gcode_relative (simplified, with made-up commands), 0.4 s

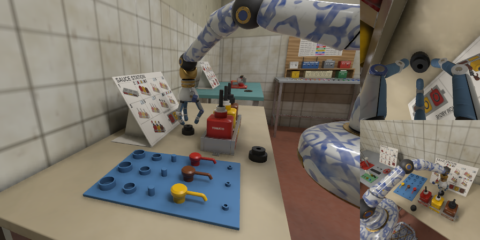R 603 -267 65, 0 -1 -100, 100 8 0, 53, tips 0 -35 147, 30 17 147, -30 17 146. Base. Camera 346 524 314, 34 -90 -29, -94 -35 -2

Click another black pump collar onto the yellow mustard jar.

G91 G1 X0.9 Y-1.5 Z-3.2
